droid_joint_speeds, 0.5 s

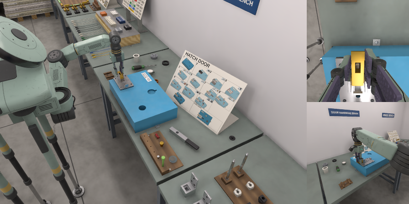R joints -86 104 78 93 74 101 -100, 638 309 135, 0 -1 -100, 100 -2 0, 23. Torso joints 607. Base. Camera 258 -981 1042, 33 67 -67, 90 -45 0

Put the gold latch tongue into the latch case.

[0.01, 0.00, 0.01, -0.01, 0.00, 0.00, 0.00, 0.88, 0.000, 0.000, 0.000, 0.000]
